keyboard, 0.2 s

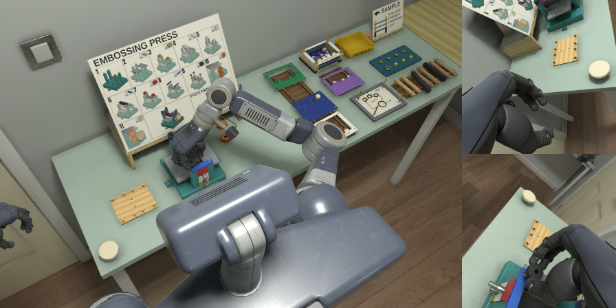R -114 960 671, 0 100 0, -86 0 -51, 17, tips 15 29 124, 24 60 126, 6 61 125, -10 43 56, -22 41 51. L -522 922 425, 0 100 0, -48 0 -88, 33, tips 15 -23 124, 24 -71 126, 6 -71 126, -10 -40 66, -22 -39 59. Base. Camera 1124, 0 81 59, 100 0 0

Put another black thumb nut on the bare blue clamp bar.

R> f5 s2 x15
